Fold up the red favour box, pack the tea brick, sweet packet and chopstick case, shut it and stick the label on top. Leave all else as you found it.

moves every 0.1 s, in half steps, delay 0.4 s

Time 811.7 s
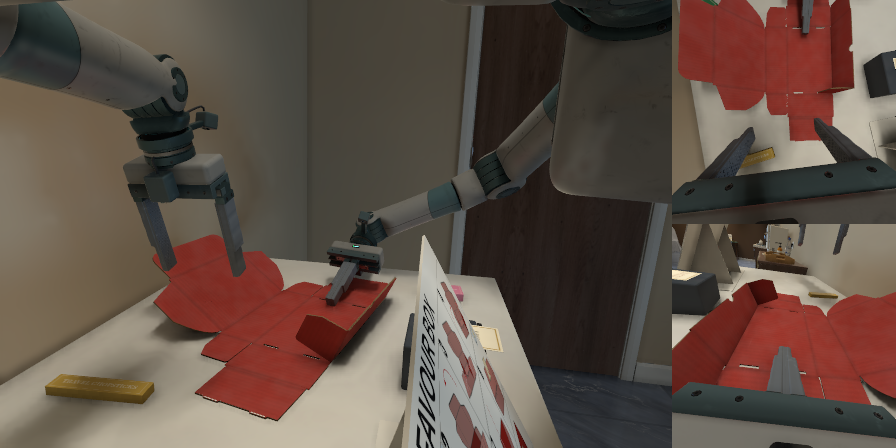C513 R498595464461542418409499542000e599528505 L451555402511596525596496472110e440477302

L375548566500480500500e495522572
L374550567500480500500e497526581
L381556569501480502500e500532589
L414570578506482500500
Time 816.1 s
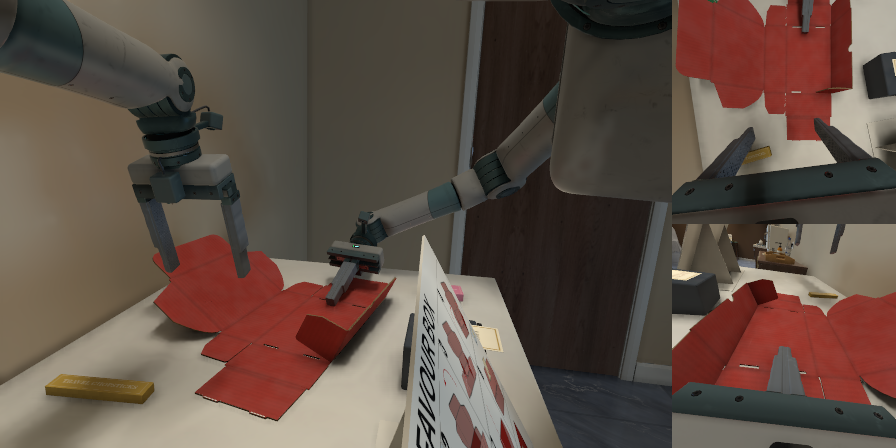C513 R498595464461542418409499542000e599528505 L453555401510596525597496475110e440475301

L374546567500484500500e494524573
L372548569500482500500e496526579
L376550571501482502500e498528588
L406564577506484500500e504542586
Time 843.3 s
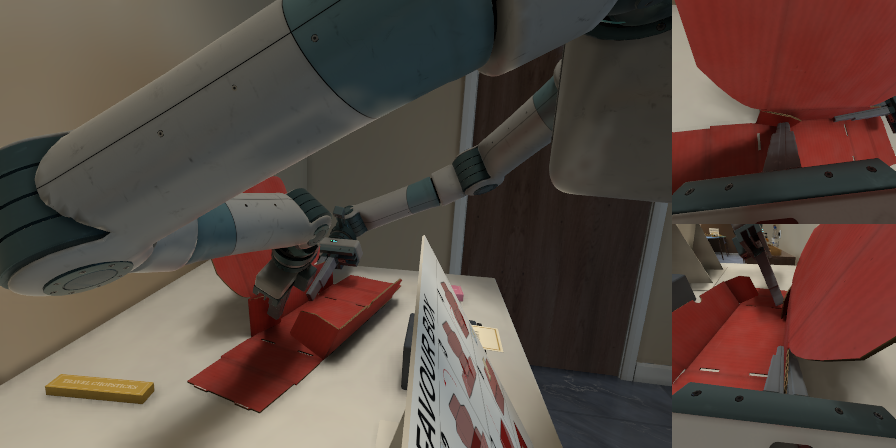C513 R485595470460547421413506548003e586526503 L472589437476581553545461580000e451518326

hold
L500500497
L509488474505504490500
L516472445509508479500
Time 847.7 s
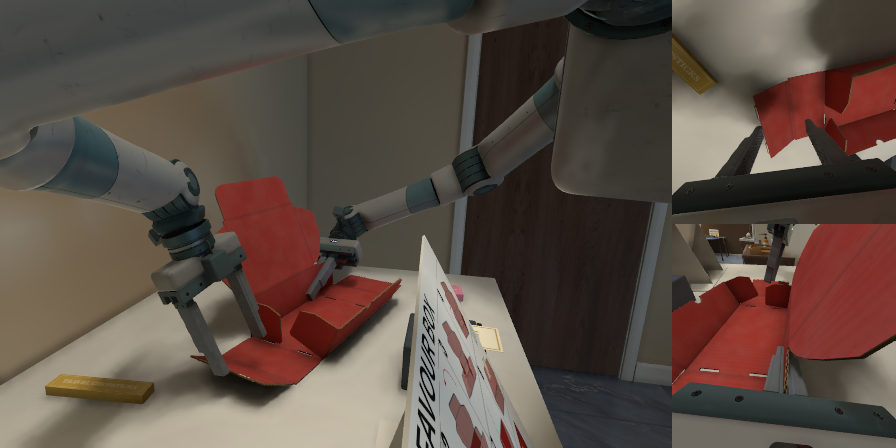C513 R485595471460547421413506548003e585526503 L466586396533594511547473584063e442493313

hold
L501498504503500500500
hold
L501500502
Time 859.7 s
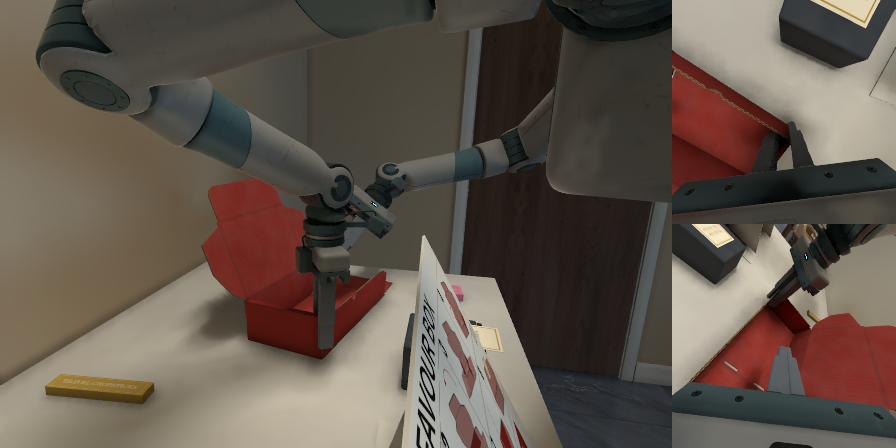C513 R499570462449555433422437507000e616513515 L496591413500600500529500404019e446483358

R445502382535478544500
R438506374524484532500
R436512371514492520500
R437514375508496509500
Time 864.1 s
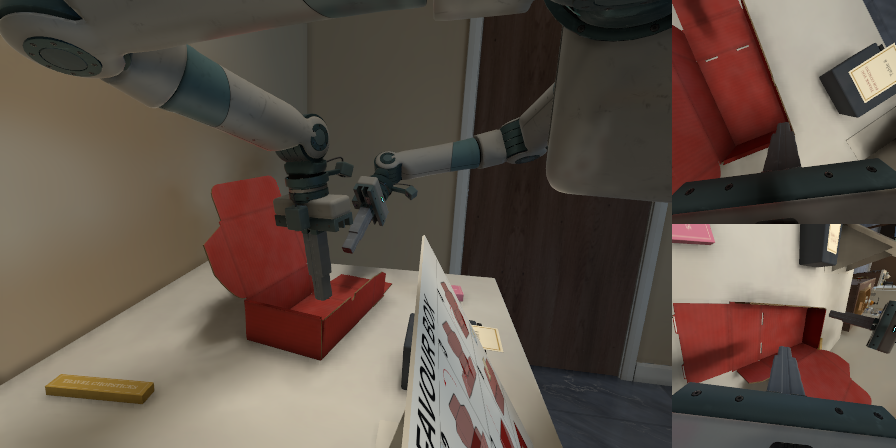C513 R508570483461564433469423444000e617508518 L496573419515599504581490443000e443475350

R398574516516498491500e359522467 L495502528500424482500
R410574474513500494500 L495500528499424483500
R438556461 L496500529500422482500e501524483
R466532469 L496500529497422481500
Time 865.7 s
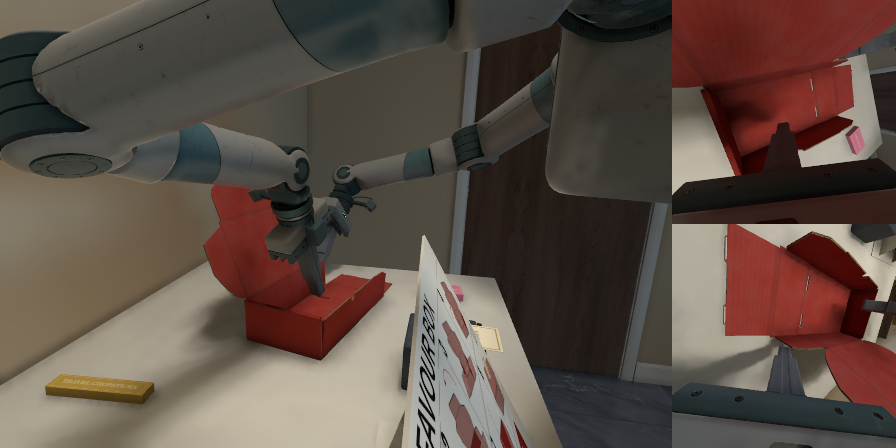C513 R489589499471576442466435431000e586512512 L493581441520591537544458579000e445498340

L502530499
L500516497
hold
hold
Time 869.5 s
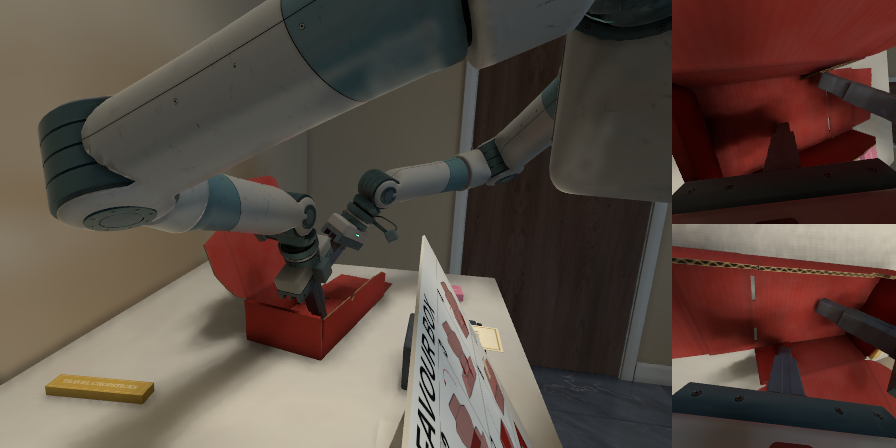C513 R485589469443582491459462417000e599520510 L495597445519590539540457581000e450510344

R575424542461486488500
R583416537463482484500
R597424522466480479500 L500524497
R620450503472480476500
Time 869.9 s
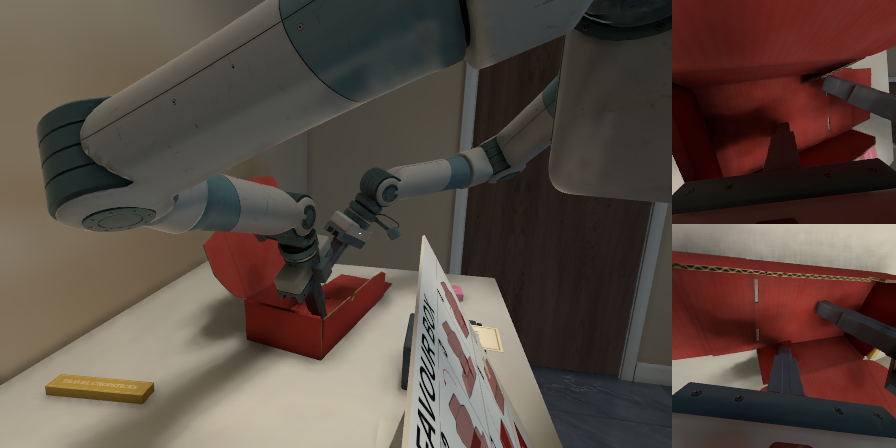C513 R488587470444582487460460418000e602518512 L495597445519590539540456581000e450510344

R637472486477480475500e575450515
R651490474479478476500e577460508
R649506471482480476500e574468503
R618544479486484480500e549494496
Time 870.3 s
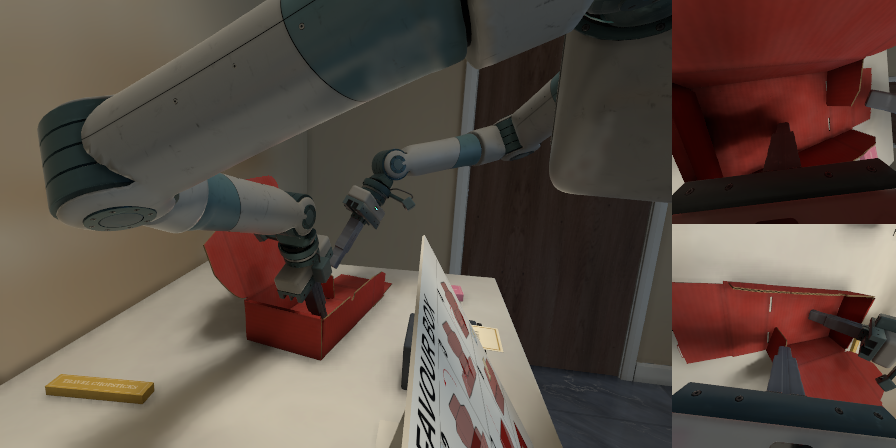C513 R500576475452581467463448423000e613504519 L495597445519590539540457581000e450510344

R578580489490488485500
R531598505
R497590521
R466560531
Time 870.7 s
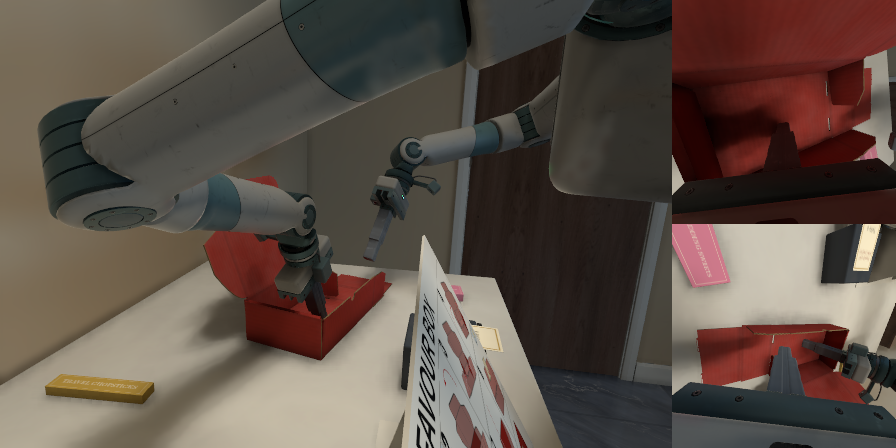C513 R522573473467582454464444426000e625497521 L495597445519590539540457581000e450510344

R445530534
R428510524
R420502510
R420500492
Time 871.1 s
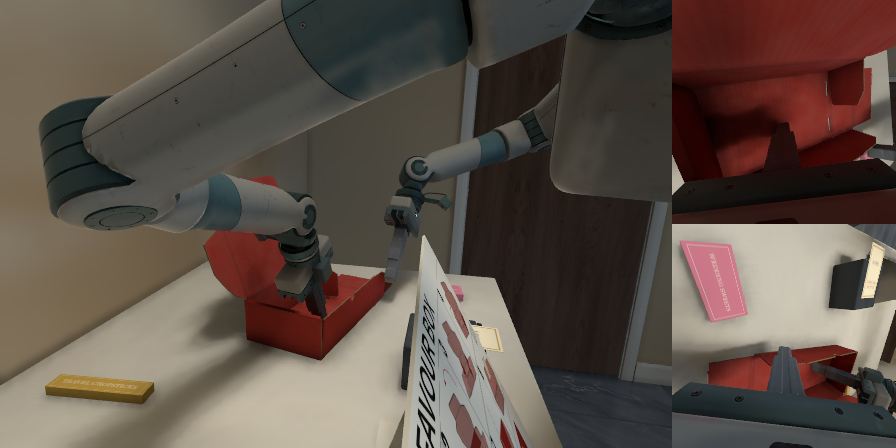C513 R531586473475582448465442426000e627501519 L495597445519590539540457581000e450510344

R423500474
R434500453e437514493
R447500437
R466500426
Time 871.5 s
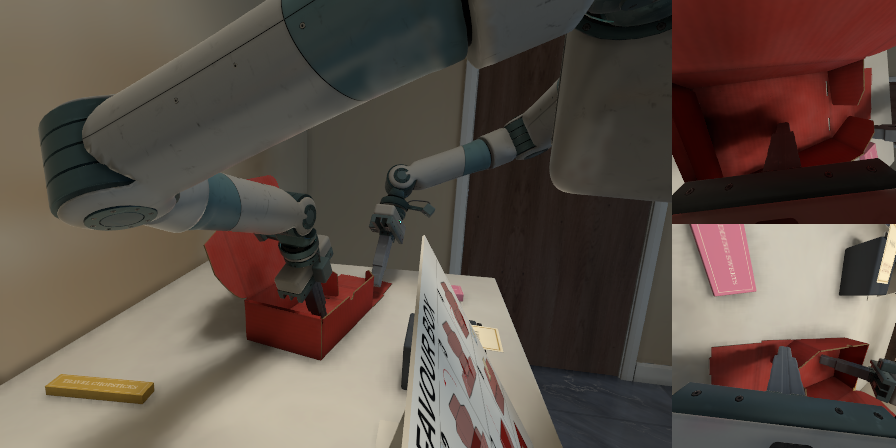C513 R522590477475582448465442426000e618506518 L495597445519590539540457581000e450510344

R484498422
R507500418
R523500425
R524500445
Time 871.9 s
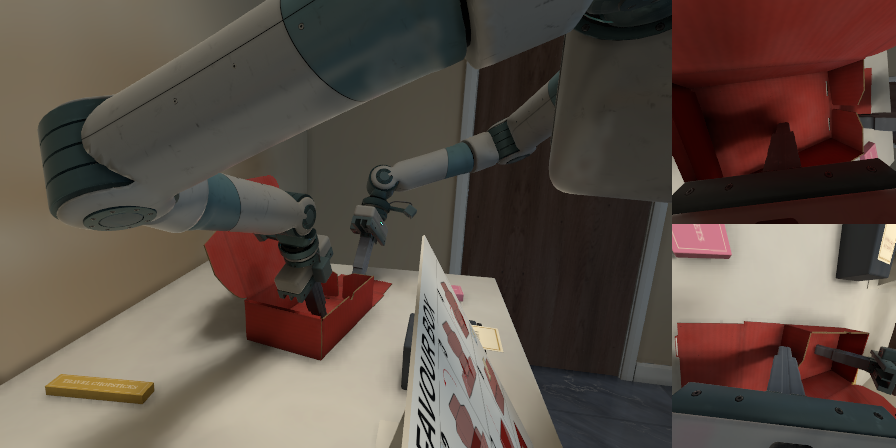C513 R511590471475582448465443426000e608508517 L495597445519590539540457581000e450510344

hold
hold
hold
hold
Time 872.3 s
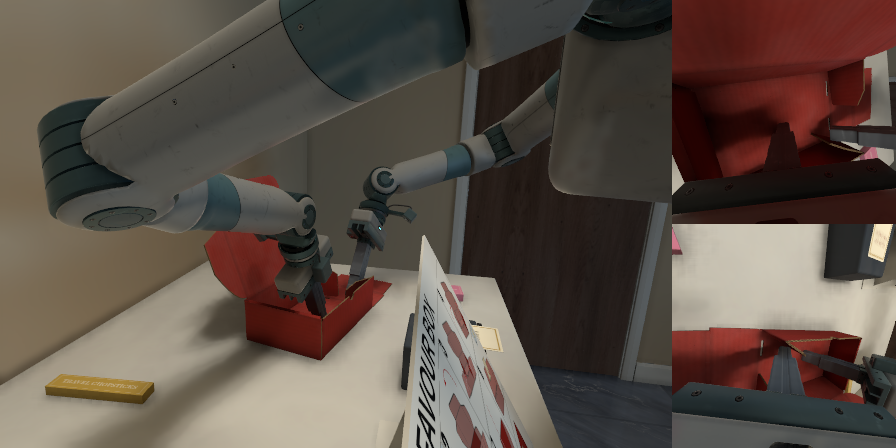C513 R510590459475582449465443426000e605510516 L495597445519590539540457581000e450510344

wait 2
R501498502
R492486525
R483468551
R482440575
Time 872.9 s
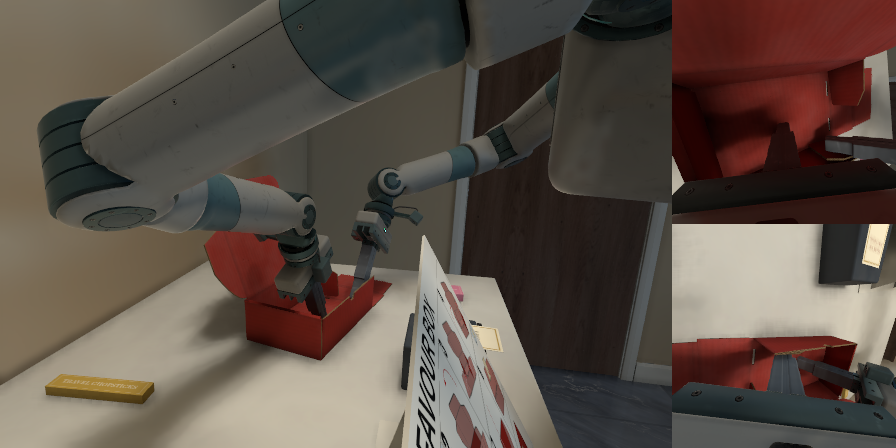C513 R512590456474582449465443426000e606510516 L495597445519590539540457581000e450510344

R490422584502500499540
R504422588510500494540e508438525
R514436591522500489540
R519464591533500483540
R520488588540500479540
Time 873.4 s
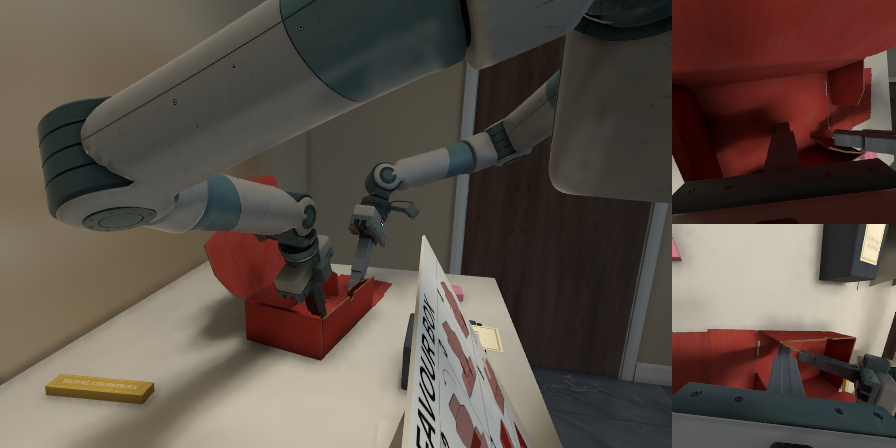C513 R510586462475582449465443426000e606508517 L495597445519590539540457581000e450510344

R520504588544500478516
R520510588546500477500
R521516590547500478500
R520528588546500477500
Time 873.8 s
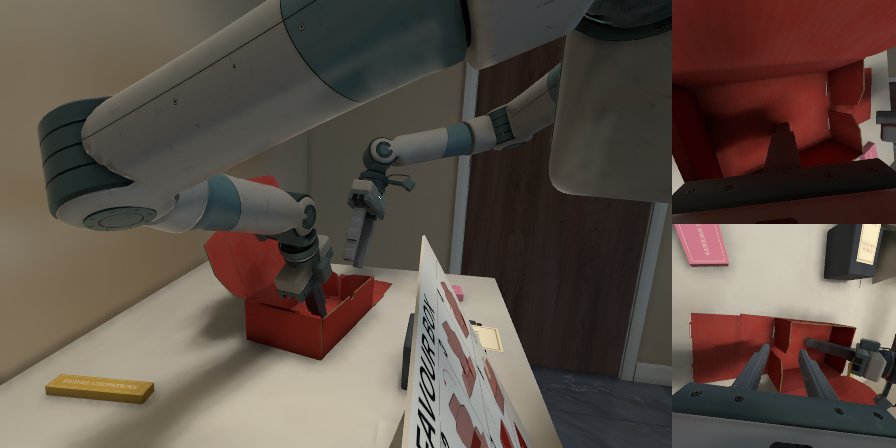C513 R511575476478587456462451422069e607499521 L495597445519590539540457581000e450510344

R520558580537500482500
R519584565528500487500e474520491
R515578545
hold
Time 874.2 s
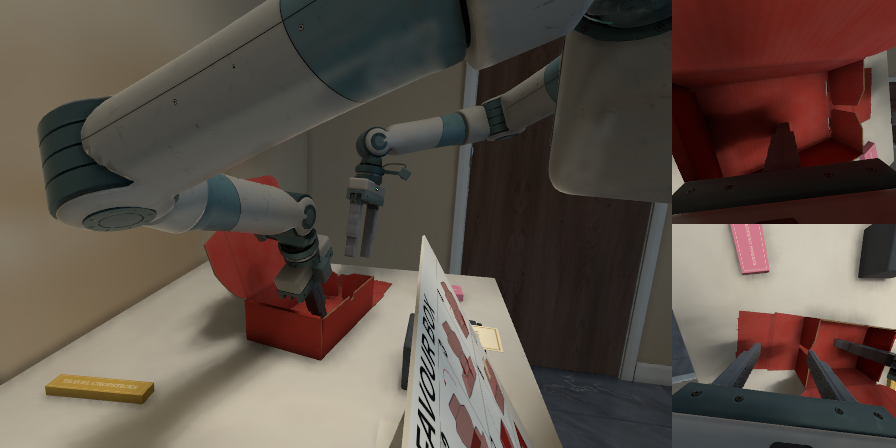C513 R514576489489597478458475413085e603494522 L495597445519590539540457581000e450510344

hold
hold
hold
hold
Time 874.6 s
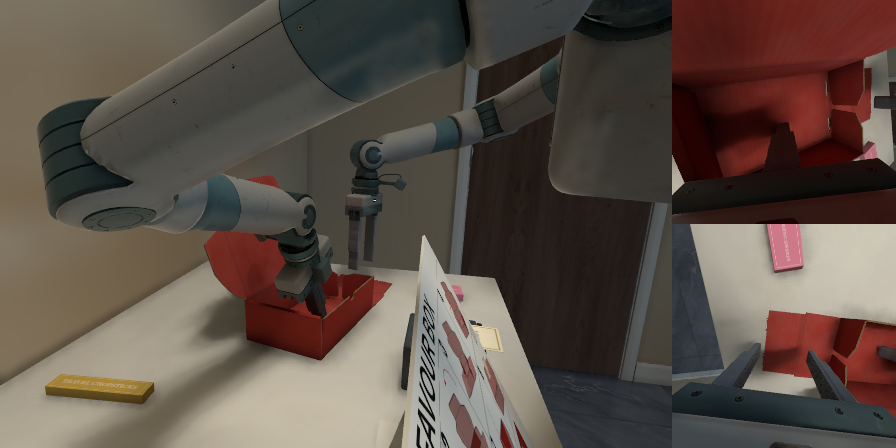C513 R517587501497600495457494410085e599496521 L495597445519590539540457581000e450510344

hold
hold
R499502498
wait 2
R499524498 L500532497
R497544497 L500538497
R498554494
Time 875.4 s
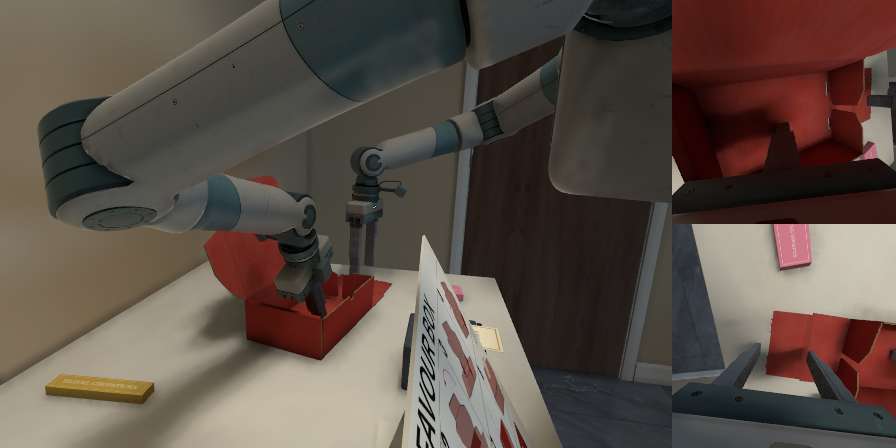C513 R518589502498600496457496410085e599496521 L495597445519590539540457581000e450510344

R496548493
R495532491500502500500
R491516486
R490506482
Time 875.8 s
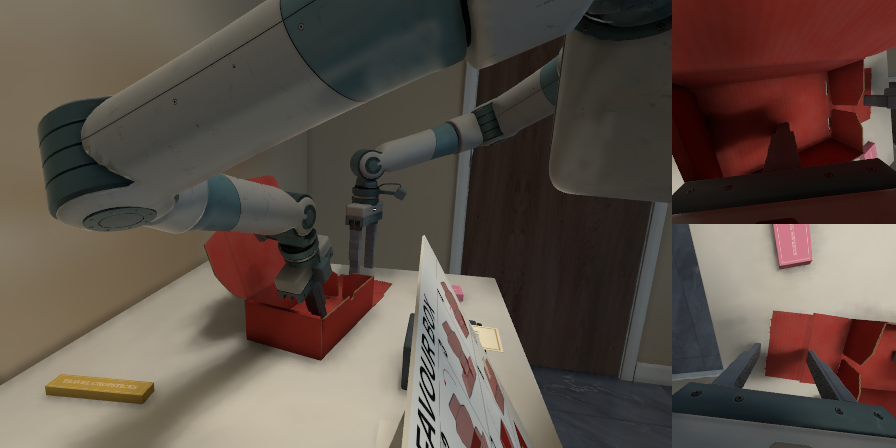C513 R518592502498600496457496410085e598498520 L495597445519590539540456581000e450510344

R488504476
R489498478496498495500
R493490485491498489500
R494480490485498476500
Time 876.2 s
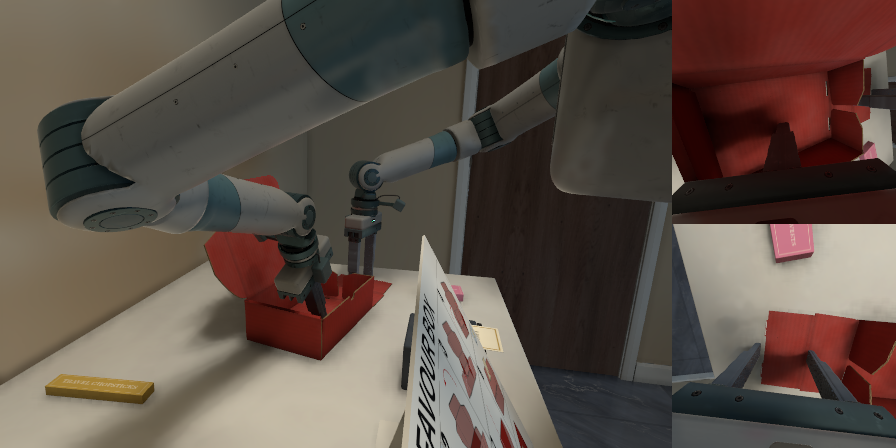C513 R517598501498600497456496410086e596501519 L495597445519590539540456581000e451510344

R492468488477498464500
R491458486468498462500
R491450484460496468500
R489448478455496493500e484488500
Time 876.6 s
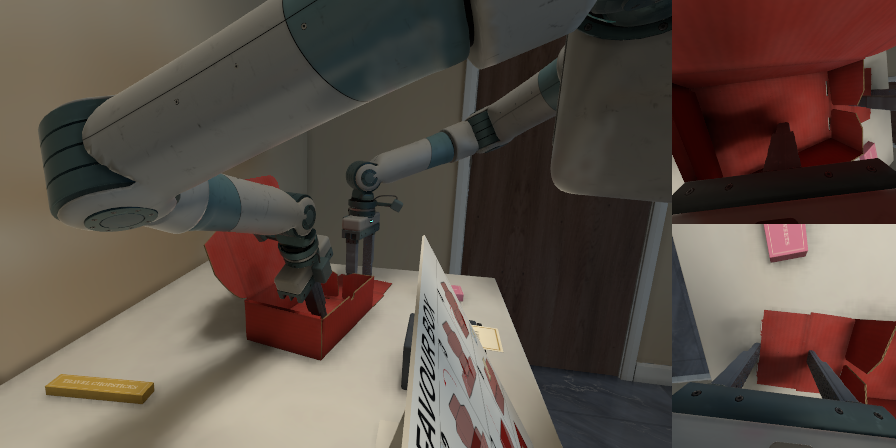C513 R516597499500600497456497410087e594502518 L495597445519590539540456581000e450510344

R486448475456498522488
R486454475461504546500
R486462475465510558471
R494478487475514560500
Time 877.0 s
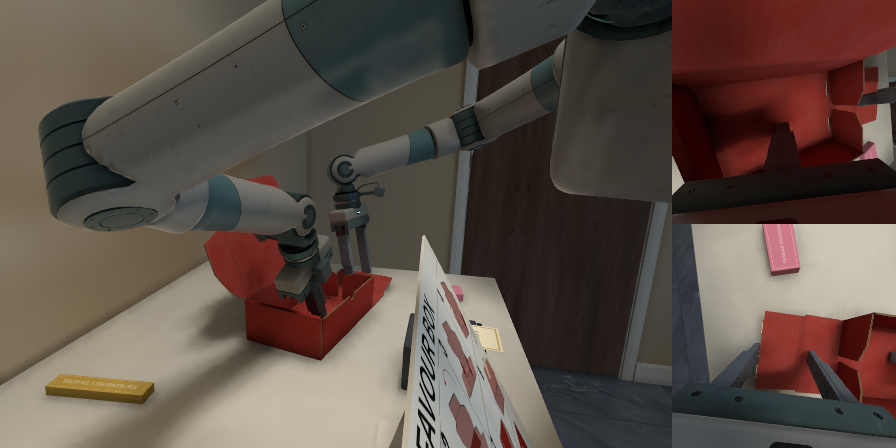C513 R516592498520597484455494411087e583500516 L495597445519590539540456581000e450510344

R498486501483516554500
R502494506491514539500
R502496506
hold
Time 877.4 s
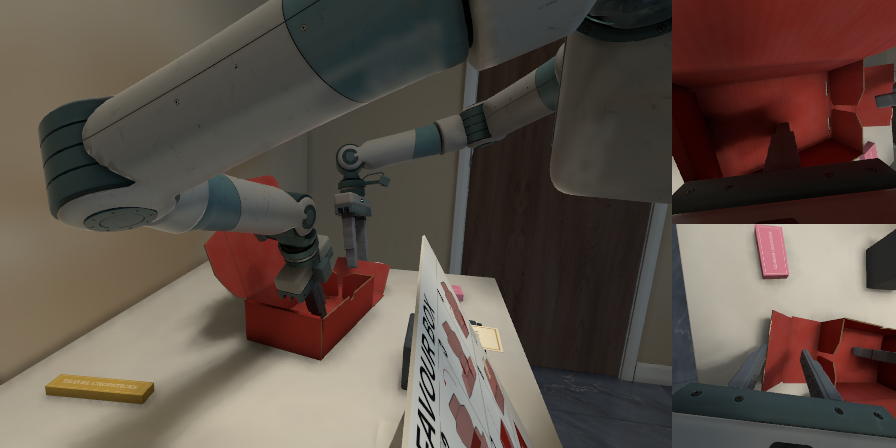C513 R515585495505593464458469414056e593499519 L495597445519590539540457581000e450510344

hold
hold
hold
hold
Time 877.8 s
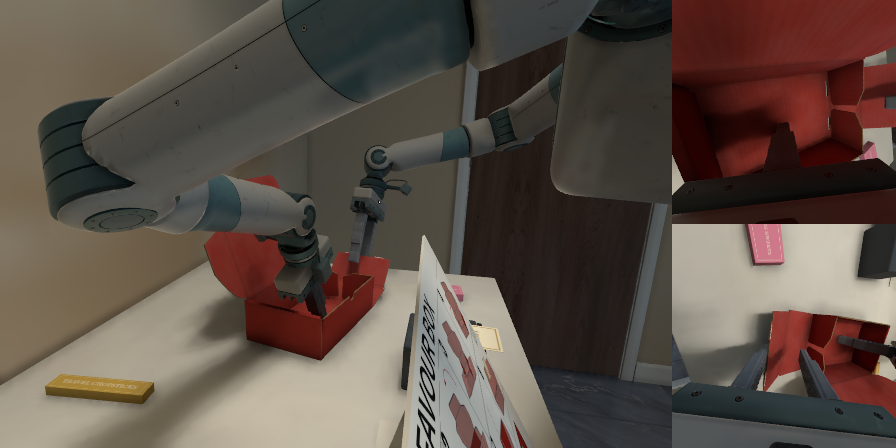C513 R515583495480589458462454420055e609501520 L495597445519590539540456581000e450510344

R509516492493500504475 L500532497
R520532486487500506461 L500528497
R532546476485500507500 L500526497
R534548472488500505489
R529532473493500504500
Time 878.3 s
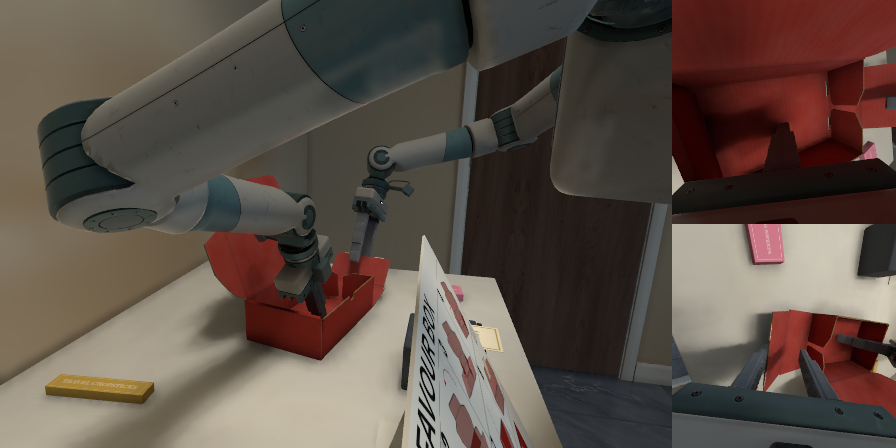C513 R515583496479588458462453421055e610501520 L495597445519590539540456581000e450510344

R520512480494500502500
R511500488
hold
hold
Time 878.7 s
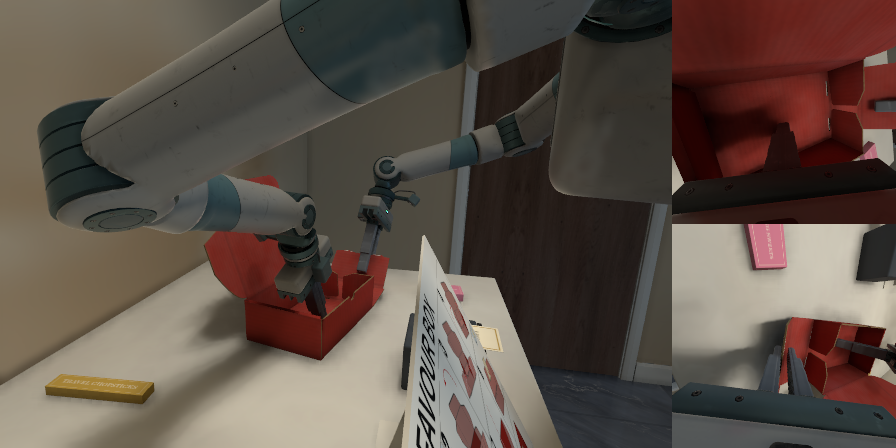C513 R519589493476585452463447424012e615504519 L495597445519590539540457581000e450510344

R499500498500500500488
hold
hold
hold
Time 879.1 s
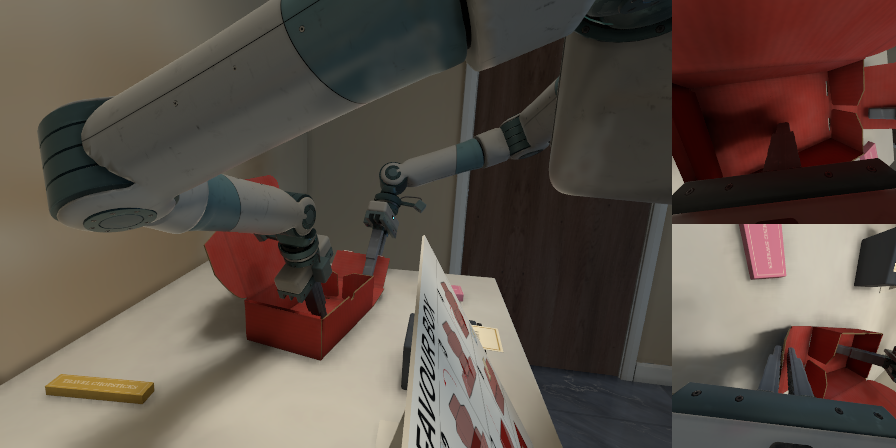C513 R521590491475583450464444425012e617505519 L495597445519590539540457581000e450510344

R501496502500500500500
R497476497494500502500
R495452491490500506500
R490434479484500509500
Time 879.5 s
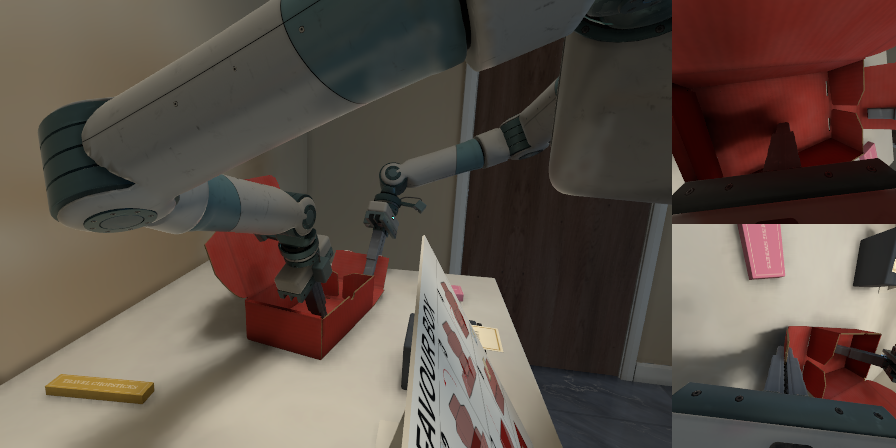C513 R521590490475583450464444425002e617505519 L495597445519590539540456581000e450510344

R487430472479500510512e511486504
R488446476484500509500
R491466484
hold
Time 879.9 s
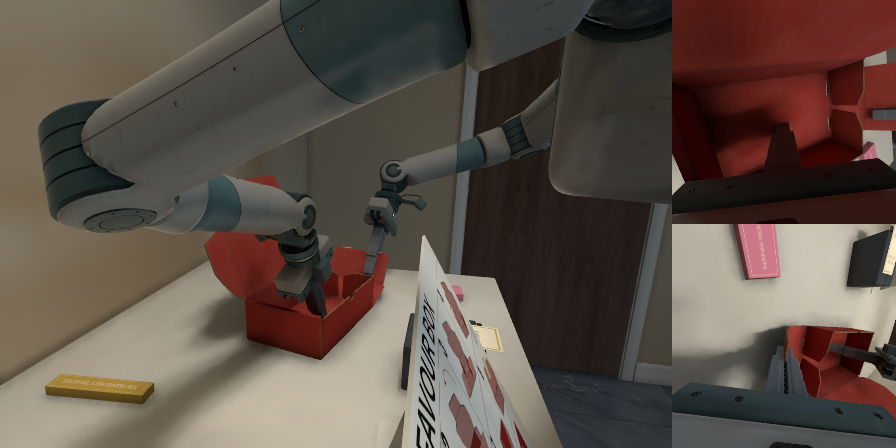C513 R521587489474580447465441428002e618505519 L495597445519590539540456581000e450511344

R496496493
R496506483496500501500
R494516471
R495532460494500502500
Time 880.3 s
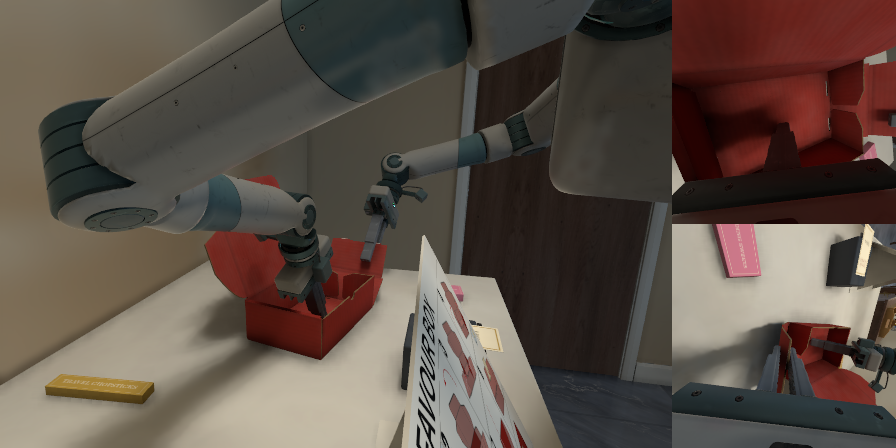C513 R519579486471575441468434433015e620503519 L495597445519590539540456581000e450510344

R494542455494500502500 L502526496
R496534467
R498522479
hold
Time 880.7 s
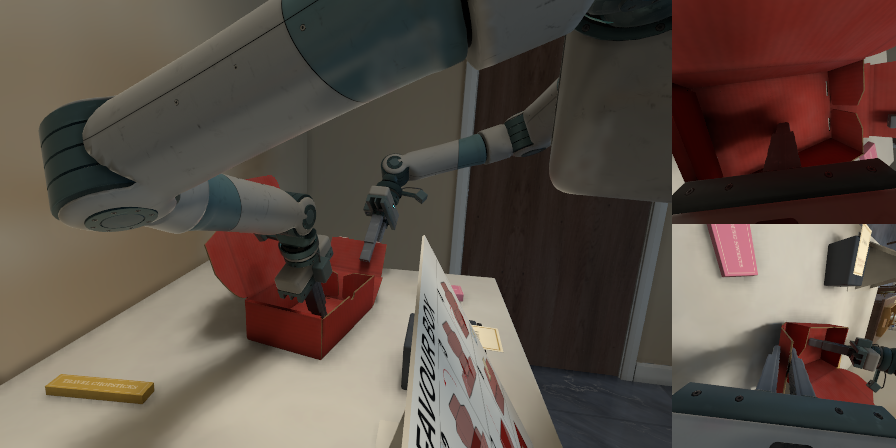C513 R519580484470574440468433434015e619504519 L495597445519590539540457581000e451510344

hold
hold
hold
R509498489512488514517
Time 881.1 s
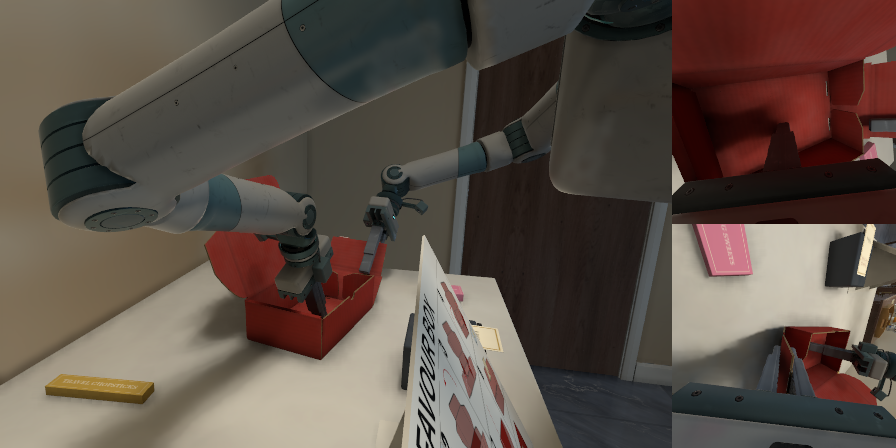C513 R518585480470572438468431435015e619507518 L495597445519590539540457581000e451510344

R520496483525474529533
R523494478535464541500
R522496479540460547509
R519498482541458549500
R517502486543458548505e541486499
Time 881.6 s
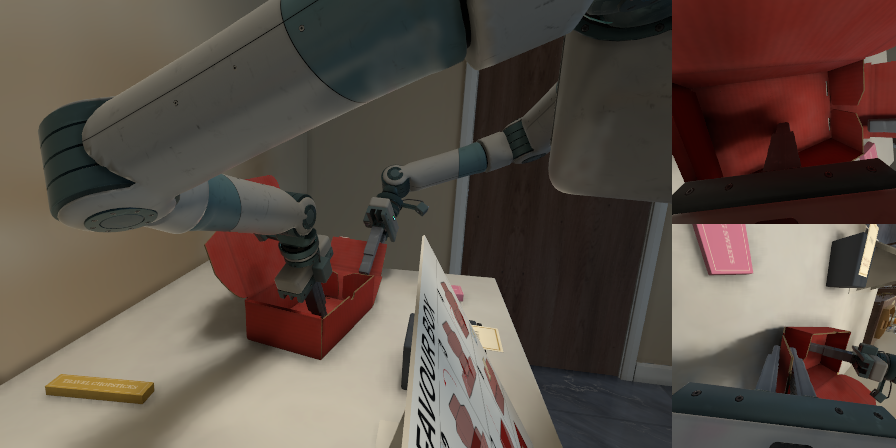C513 R518585479469573439472432433032e619507518 L495597445519590539540457581000e451510344

R514506488543458548500
R512506492543458548503
R512508492542458546500
R510506494540458547505
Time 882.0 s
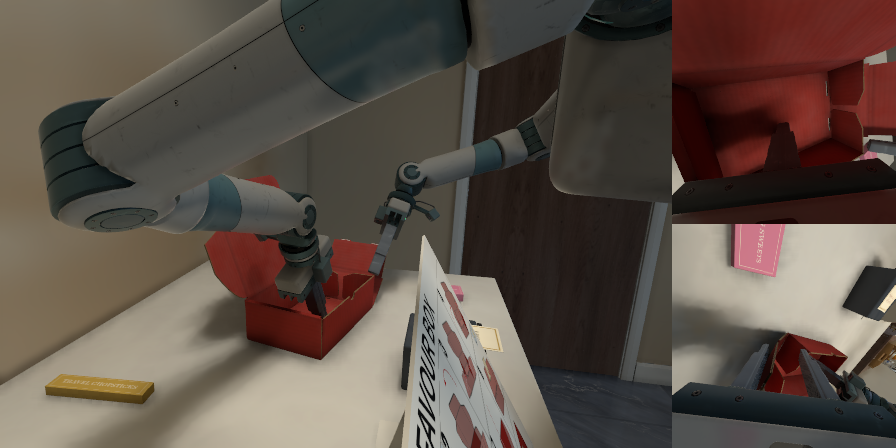C513 R522585476462577448504445417061e627506518 L495597445519590539540457581000e451510344

R508504491541458549500
R507502489541460549504
R503498485543460548500
R501498483543460548500
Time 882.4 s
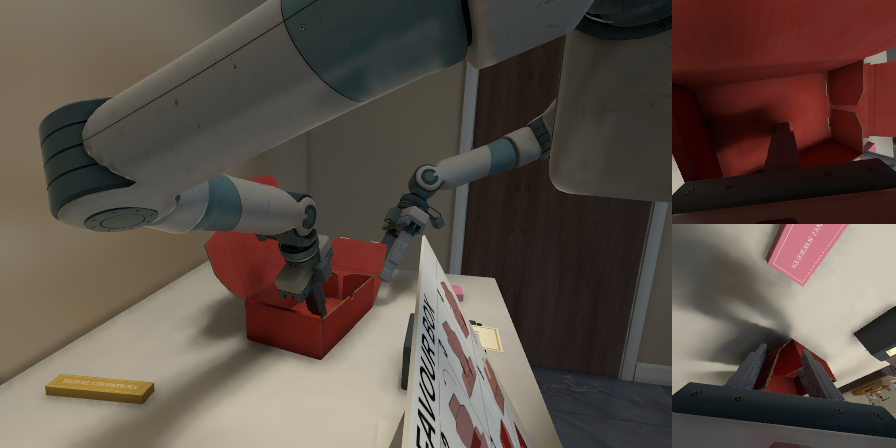C513 R524586475454577456535471411070e633504517 L495597445519590539540457581000e451510344

R499498483543458548500
R496498483543458548500
R492498481543458548500
R485498479539460546500
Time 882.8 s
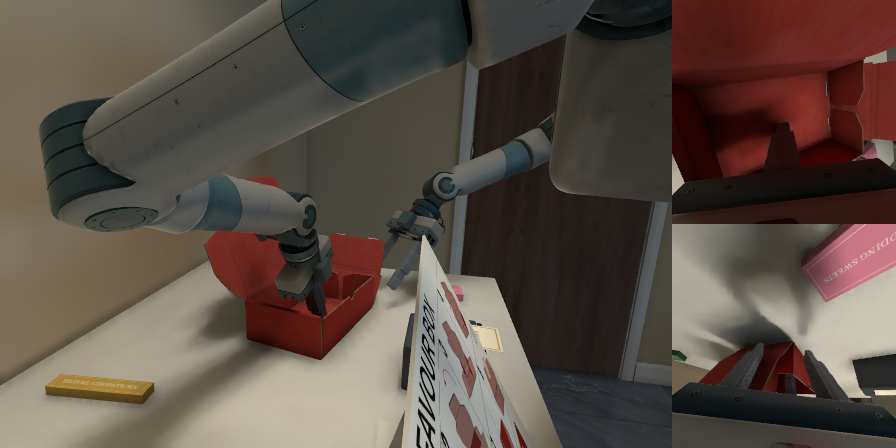C513 R525586473443573462558503418074e639504516 L495597445519590539540457581000e451510344

R472492479532468538500
R457486484523476527500
R448486494514486517500
R444488505511492509500
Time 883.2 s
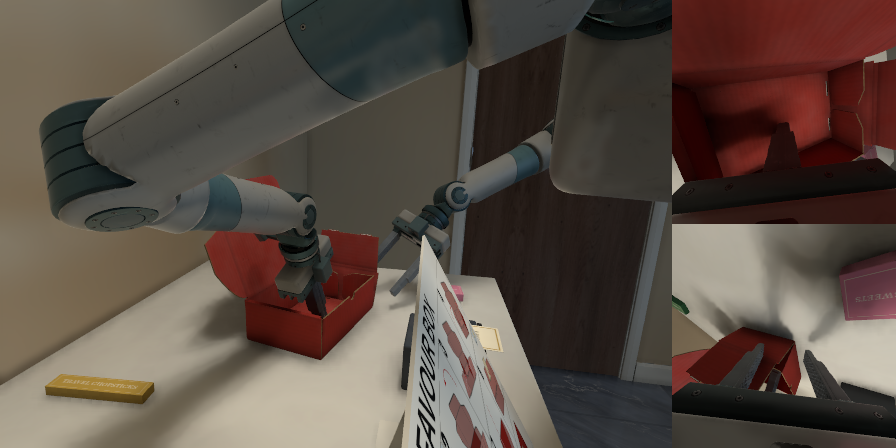C513 R525586471433565464569536438074e643504515 L495597445519590539540457581000e451510344

R460488508516492510500
R476484499527488514500
R491480489540482513500
R491478484546478508500
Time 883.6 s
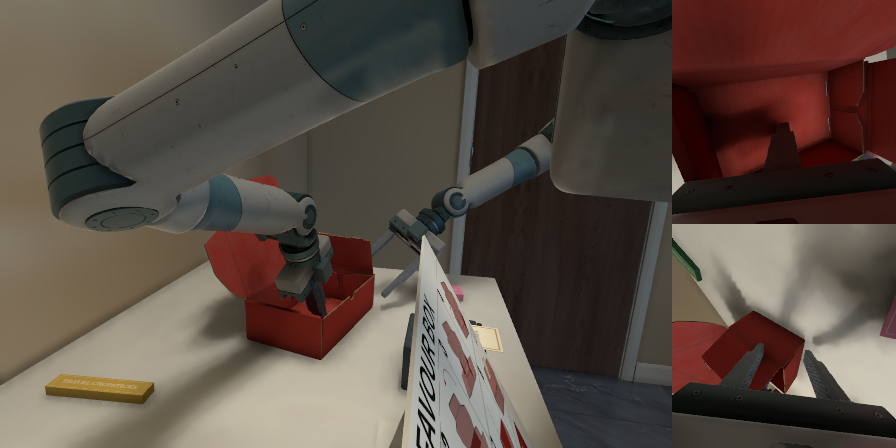C513 R518584469428559463569554452074e640506515 L495597445519590539540457581000e451510344

R492478481551476499500 L502526496
R491480477553472489500
R489482475555466482500
R490488472556460476500
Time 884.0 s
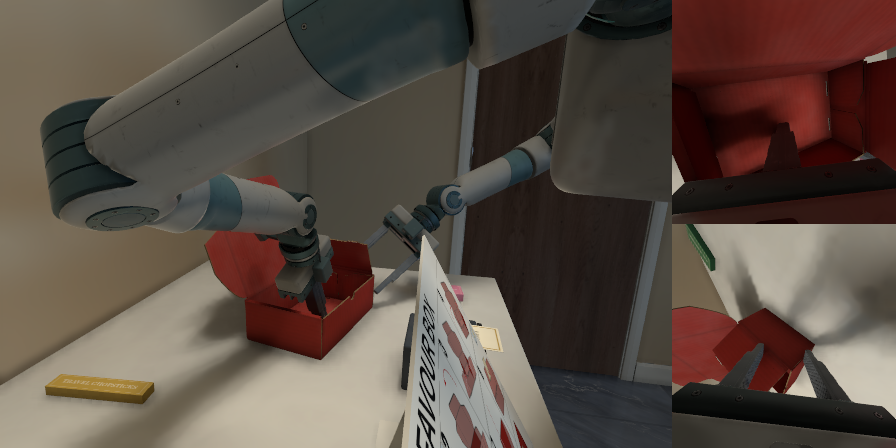C513 R516582469428560466569564466074e639508514 L495597445519590539540457581000e451510344

R491496474553452473500
R494504474549450471500
R494516481538464473500
R497528490525482477497
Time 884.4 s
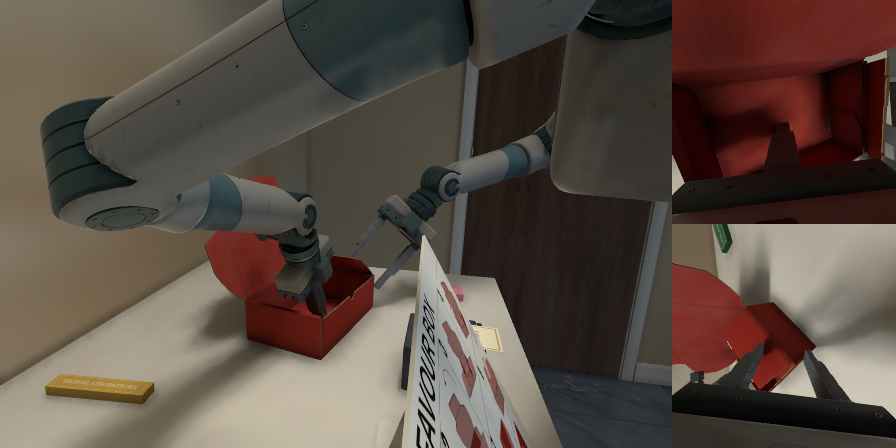C513 R515579467437573475576565496074e635510514 L495597445519590539540457581000e451510344

R499538496513498478500
R499548498509504477494
R498552501511506467500
R497554500515504456494
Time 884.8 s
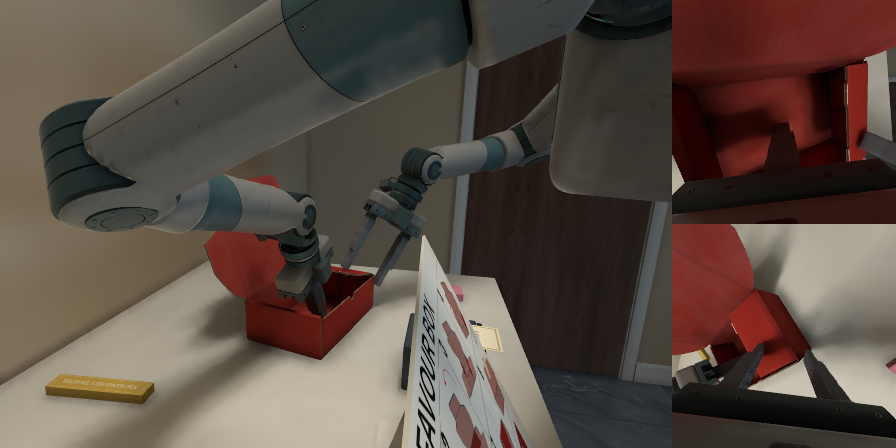C513 R514580463454587483582549530074e619509517 L495597445519590539540457581000e451510344

R500550500517502446500
R503542497519502445490
R509530498517502455490
R506520495510502471490
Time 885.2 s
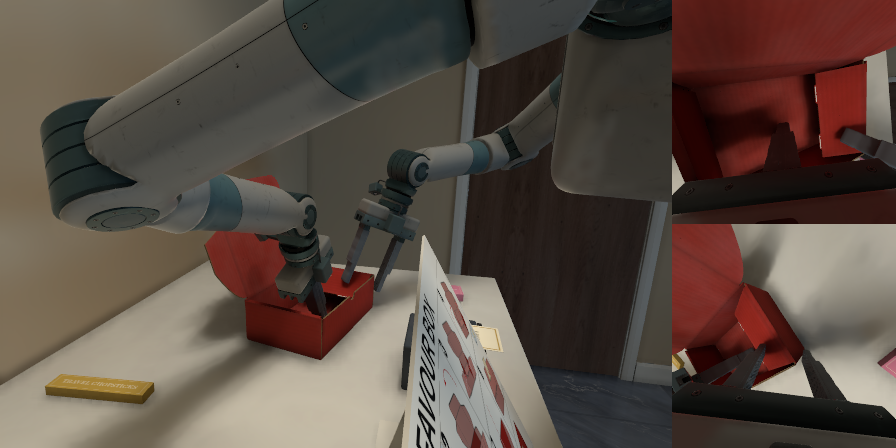C513 R515586464468594489589534532064e609511516 L495597445519590539540457581000e451510344

R512510498504500486490
R512506498500500497490
R516504500500502500500
R517502501499504498490
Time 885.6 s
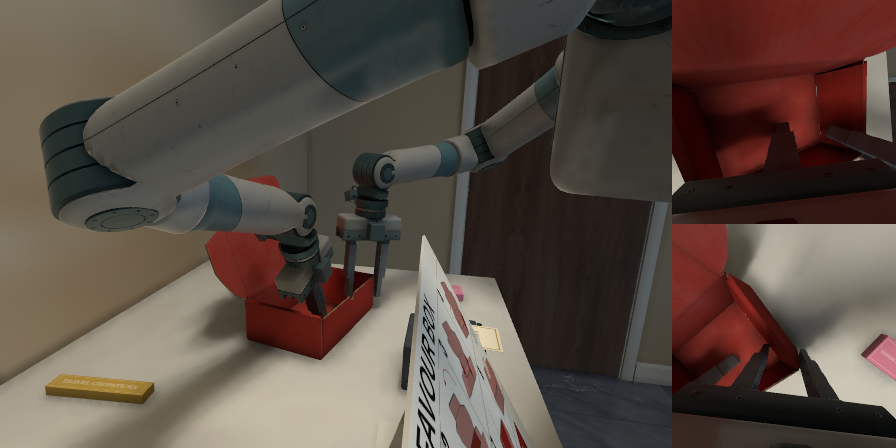C513 R516591464496600499594504533048e589513512 L495597445519590539540456581000e451510344

R516500500500504497490
R513500500500504497490
R510500499500504497490
R506500498500504497490
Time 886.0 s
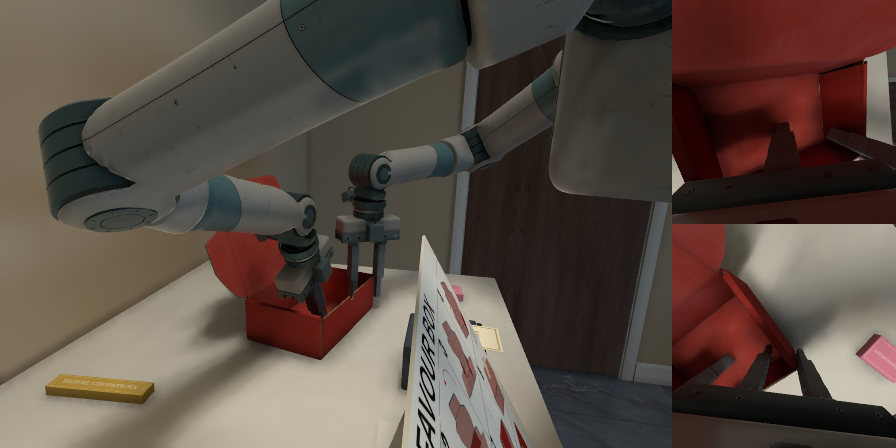C513 R517591464498600500594501535042e587513512 L495597445519590539540456581000e451510344

R503500497499504496490
R503500497500504497490
R500500497499502498490
hold
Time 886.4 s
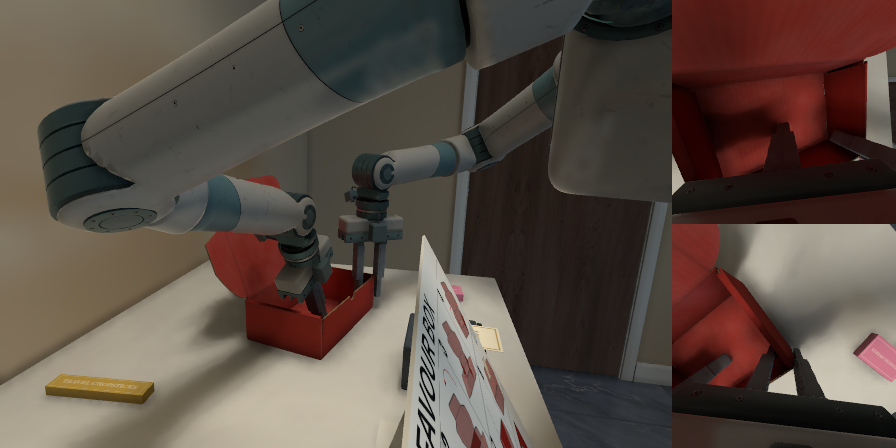C513 R518591464498600500594501534030e588513512 L495597445519590539540456581000e451510344

hold
hold
R497500497497504500490 L502500496
L500474497500498500500e493484501
